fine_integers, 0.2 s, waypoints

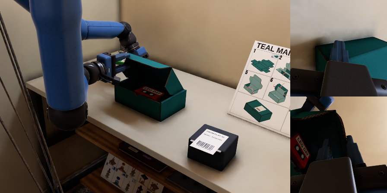R 499 69 197, 99 10 -2, 2 0 100, 33. L 670 127 65, 17 -53 -83, 1 -84 54, 0. Base. Camera -283 -876 680, 61 65 -46, 73 -68 2
49897,6893,19733,11795,12999,12725,3333,66957,12652,6511,25642,807,2160,0,0,0,0

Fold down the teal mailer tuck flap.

49446,6893,21835,13172,14491,11657,5046,67015,12686,6472,25642,816,2157,0,-17,2,0
